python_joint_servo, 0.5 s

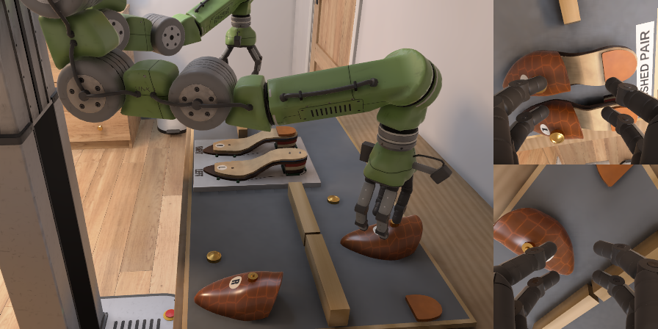R joints 12 10 65 27 133 130 -106, 577 -303 103, -1 1 -100, -68 -73 0, 38, tips 19 -27 147, 18 27 147, -18 27 147, -18 -27 147. L joints 41 -18 84 46 59 -146 4, 392 471 126, 0 0 -100, -97 23 0, 61, tips 19 38 146, 18 -38 146, -18 -39 147, -18 38 147. Torso joints 706. Base. Camera 285 -928 565, 8 87 -48, 100 -9 1
right.servo_j([0.214, 0.182, 1.142, 0.479, 2.324, 2.275, -1.857])
right.gripper.move(0.038)
right.move_thumb(0.019, -0.027, 0.147)
right.move_index(0.018, 0.027, 0.147)
right.move_middle(-0.018, 0.027, 0.147)
right.move_ring(-0.018, -0.027, 0.147)
left.servo_j([0.723, -0.316, 1.466, 0.809, 1.026, -2.552, 0.066])
left.gripper.move(0.061)
left.move_thumb(0.019, 0.038, 0.146)
left.move_index(0.018, -0.038, 0.146)
left.move_middle(-0.018, -0.039, 0.147)
left.move_ring(-0.018, 0.038, 0.147)
torso.move(0.706)
base.move(0.000, 0.000, 0.000)

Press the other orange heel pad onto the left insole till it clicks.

right.servo_j([0.381, 0.645, 0.588, 0.344, 2.527, 1.915, -1.818])
right.move_thumb(0.018, -0.027, 0.147)
right.move_index(0.018, 0.026, 0.147)
right.move_middle(-0.018, 0.026, 0.147)
left.servo_j([0.724, -0.317, 1.467, 0.807, 1.025, -2.550, 0.072])
left.move_index(0.018, -0.039, 0.146)
left.move_middle(-0.018, -0.038, 0.147)
